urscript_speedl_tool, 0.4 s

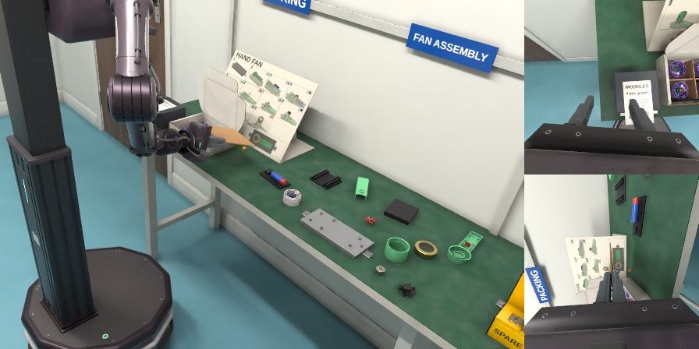R -66 683 1251, 66 30 69, -19 95 -23, 2. L -371 660 1679, 31 92 22, 59 0 -81, 61. Base. Camera 829, 5 53 84, 100 -9 0

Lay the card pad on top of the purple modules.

speedl(in_tool([-0.217, -0.008, 0.106, 0.11, -0.62, -0.23]), a=5) # right
rq_move(255) # right
speedl(in_tool([0.000, -0.001, 0.000, 0.00, 0.00, 0.00]), a=5) # left
rq_move(115) # left
set_base([0.000, 0.000, 0.000])
